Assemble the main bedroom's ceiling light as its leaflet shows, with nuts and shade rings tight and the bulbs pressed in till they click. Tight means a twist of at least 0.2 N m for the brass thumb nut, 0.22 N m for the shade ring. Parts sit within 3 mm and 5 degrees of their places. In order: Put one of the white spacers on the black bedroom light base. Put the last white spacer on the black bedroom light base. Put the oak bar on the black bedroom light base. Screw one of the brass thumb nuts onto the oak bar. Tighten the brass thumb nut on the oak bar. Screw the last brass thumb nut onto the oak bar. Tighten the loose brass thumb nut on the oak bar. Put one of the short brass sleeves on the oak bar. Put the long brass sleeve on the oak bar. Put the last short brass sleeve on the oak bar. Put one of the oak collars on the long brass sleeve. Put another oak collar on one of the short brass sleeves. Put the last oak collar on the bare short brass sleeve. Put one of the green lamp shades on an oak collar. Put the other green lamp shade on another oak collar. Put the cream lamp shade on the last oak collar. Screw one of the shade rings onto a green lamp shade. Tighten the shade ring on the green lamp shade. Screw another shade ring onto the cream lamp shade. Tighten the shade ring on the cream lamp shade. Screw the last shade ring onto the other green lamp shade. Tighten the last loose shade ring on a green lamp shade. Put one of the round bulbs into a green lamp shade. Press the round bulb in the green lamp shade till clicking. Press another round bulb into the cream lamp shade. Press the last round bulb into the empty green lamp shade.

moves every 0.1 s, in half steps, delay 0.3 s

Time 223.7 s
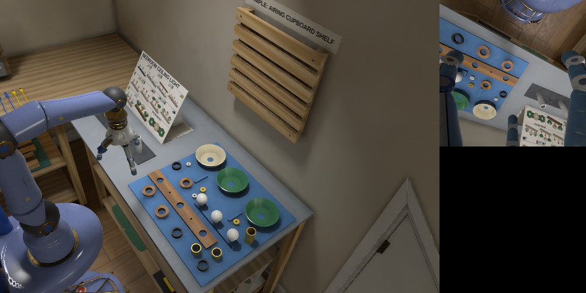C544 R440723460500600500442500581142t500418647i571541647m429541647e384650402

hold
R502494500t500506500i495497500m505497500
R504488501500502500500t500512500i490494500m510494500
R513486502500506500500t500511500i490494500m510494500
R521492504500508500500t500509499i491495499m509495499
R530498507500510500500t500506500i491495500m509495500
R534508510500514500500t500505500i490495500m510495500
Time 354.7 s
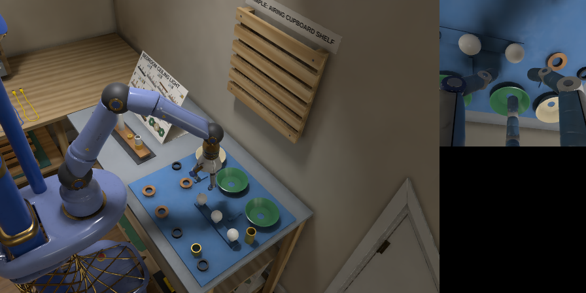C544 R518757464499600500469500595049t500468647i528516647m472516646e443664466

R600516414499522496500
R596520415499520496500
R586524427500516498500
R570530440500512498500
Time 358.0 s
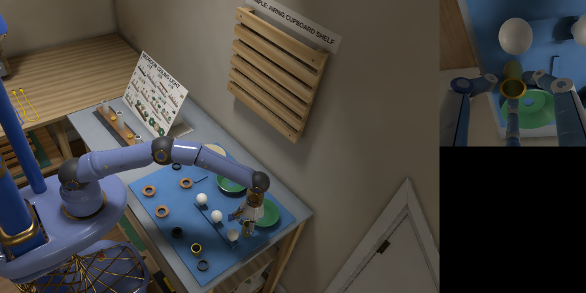C544 R554775433500600499495501600030t500477646i520512646m480512646e475698452

R416462604500472502500
R416462606498472502500i480488489
R414466604498474502500
R412466604500474502500
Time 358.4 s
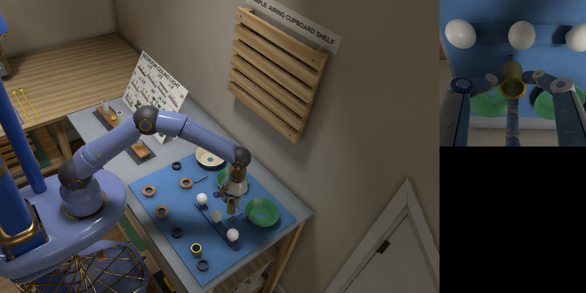C544 R538767453500600499481501598030t500478646i520512646m480512646e461679465

R412468602500472502500
R411470598500472502500e430466517
R409470601500472502500
R405470601500474502500
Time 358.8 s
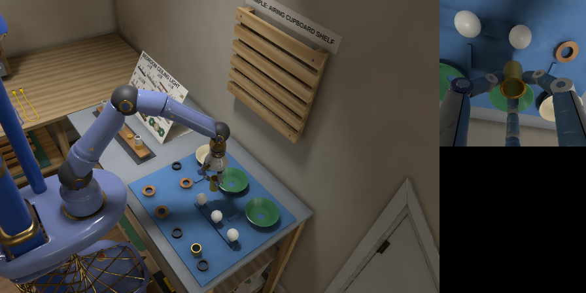C544 R520760475501600499462501593030t500478646i520512646m480512646e444666470

R406472595500474502500
R404474594500474502500
R402474594500474502500
R400474592500472502500
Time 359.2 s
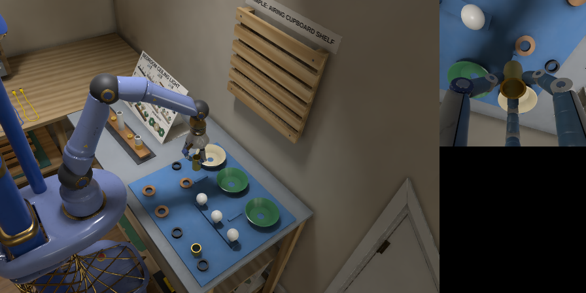C544 R501754495501600499445501583030t500478646i520512646m480512646e429659472

R399476590500472502500
R398478587500474502500
R394478587500474502500
R394478585500474502500
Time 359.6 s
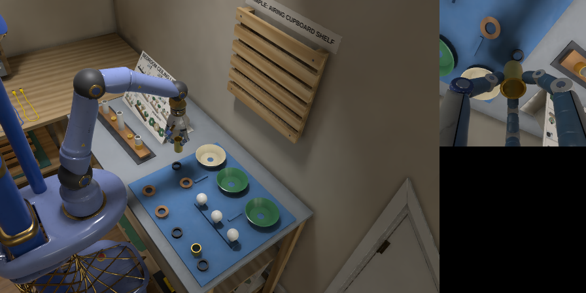C544 R481748515501600499430501571030t500478646i520512646m480512646e419656471

R392480586500472502500
R391482582500472502500
R391484582500474502500
R391486580500476502500
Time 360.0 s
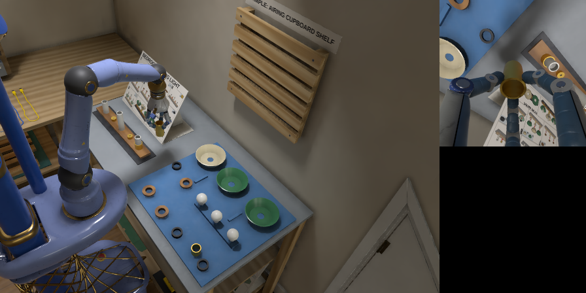C544 R459744534501600499418501557030t500478646i520512646m480512646e413655472

R391490580502478502500e477512539
R389494578502480500500
R396498573502484500500
R410504564500488502500
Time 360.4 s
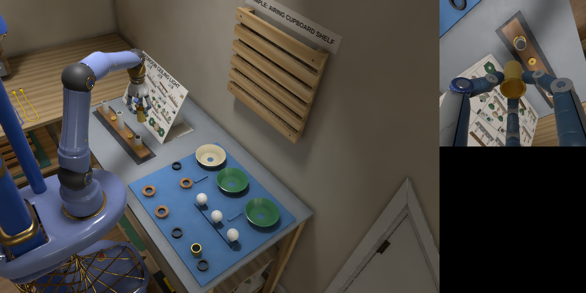C544 R437741551501600498408501540030t500478646i520512646m480512646e409656478

R436516549500492502500
R461528530
R482528514
R494516503
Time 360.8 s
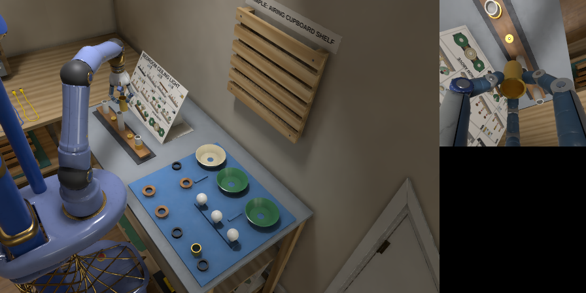C544 R415740567501600499404502528030t500478646i520512646m480512646e404660488

hold
hold
hold
hold
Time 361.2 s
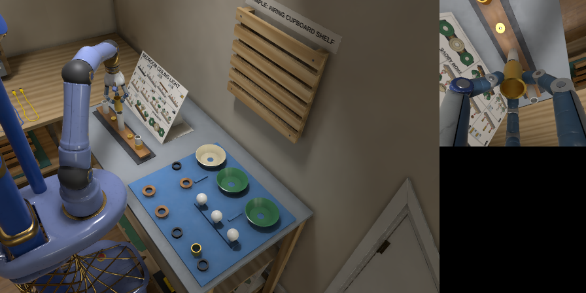C544 R410745571501600499404501527030t500478646i520512646m480512646e403663493

R500516502
R500534502i480488490m518488490
R500534502
R500526500
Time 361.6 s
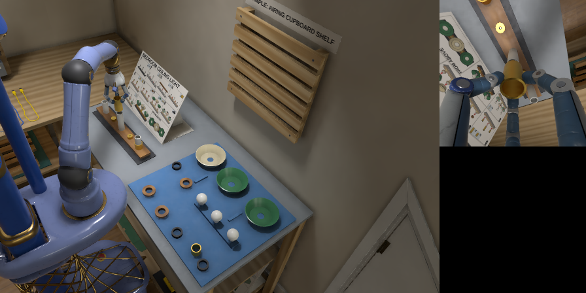C544 R410745571501600499404501527030t500478646i520512646m480512646e403663493

R500532498
R500546500
R500552500
R500554500
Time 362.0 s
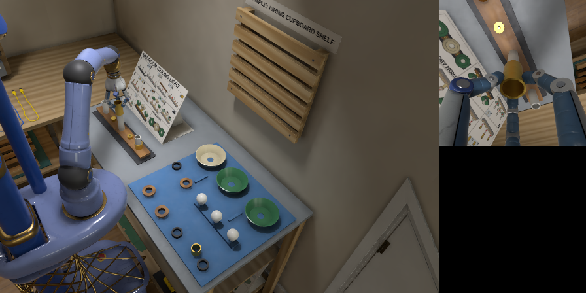C544 R410752571501600499404501527030t500478646i520512646m480512646e404664494

R500554500t500511495i487491494m513492494
R500554500t500512495i486491493m514491493
R500554500m513492494
R500550500i485491493m514491493
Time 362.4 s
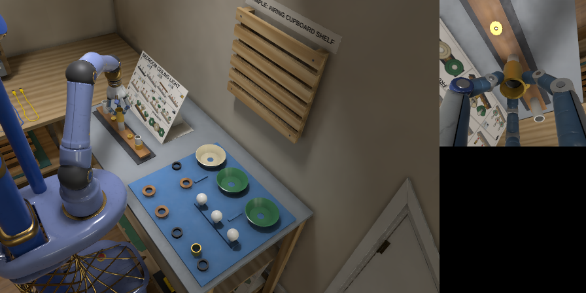C544 R410764571501600499404501527030t500478646i520512646m480512646e404666498

R500536500t500511495i486491493m513492494e493512516
R500518500t500513494i484490492m515490492
R500506500t500512495i486491493m513491494
hold
